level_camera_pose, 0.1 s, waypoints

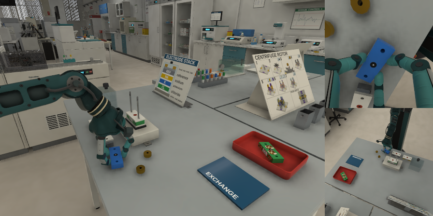R -153 365 460, 0 100 0, -94 0 -34, 37, tips 0 -34 153, 20 12 150, -20 11 150. Base. Camera 385, 0 41 91, 100 0 0
R462591365500600500406500466037t500500500i500500500m500500500 B500500500

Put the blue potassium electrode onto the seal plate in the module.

R462579366500600500406500466022t500516495i491495496m510494496
